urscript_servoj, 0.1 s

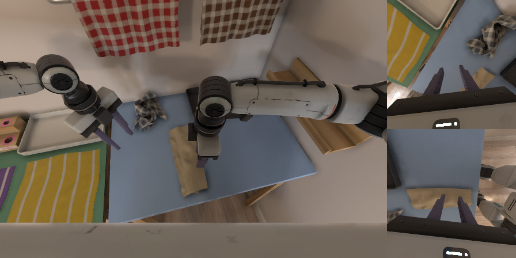R joints 72 22 -89 108 73 -85 -7, 368 -21 84, -1 7 -100, -100 -4 1, 41. L joints 90 57 -107 110 89 -67 -71, 427 231 97, 1 -15 -99, 84 -53 9, 50. Torso joints 377. Base. Head 0 56. Camera 141 0 574, 56 0 -83, 0 -100 0
servoj([1.2596, 0.3809, -1.5611, 1.8830, 1.2796, -1.4852, -0.1137]) # right
rq_move(174) # right
servoj([1.5769, 0.9917, -1.8695, 1.9138, 1.5569, -1.1644, -1.2326]) # left
rq_move(156) # left
set_torso([0.377])
set_base([0.000, 0.000, 0.0000])
set_head([0.0003, 0.9758])

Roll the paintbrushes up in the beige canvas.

servoj([1.2396, 0.3644, -1.5533, 1.8906, 1.2571, -1.5052, 0.0736]) # right
rq_move(180) # right
servoj([1.5910, 0.9151, -1.8978, 1.8848, 1.5557, -1.1546, -1.2721]) # left
rq_move(162) # left
